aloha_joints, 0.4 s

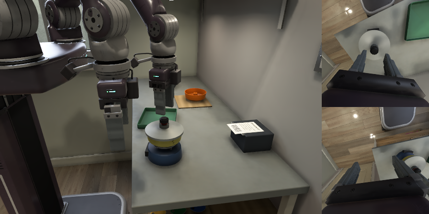R joints 29 16 28 123 0 13 -29, 302 -323 207, 0 0 -100, 0 100 0, 94. L joints -44 54 7 78 -1 41 14, 417 -150 180, 1 0 -100, 51 86 1, 51. Torso joints 756. Base. Camera 363 -721 437, 7 91 -41, 100 -8 -2
[-0.762, 0.946, 0.124, 1.354, -0.010, 0.713, 0.237, 0.54, 0.505, 0.285, 0.494, 2.139, 0.000, 0.224, -0.505, 1.00, 0.756, 0.000, 0.000, 0.000]

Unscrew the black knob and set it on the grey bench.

[-0.766, 0.967, 0.133, 1.347, -0.010, 0.691, 0.199, 0.54, 0.505, 0.285, 0.494, 2.138, 0.000, 0.224, -0.505, 1.00, 0.756, 0.000, 0.000, 0.000]
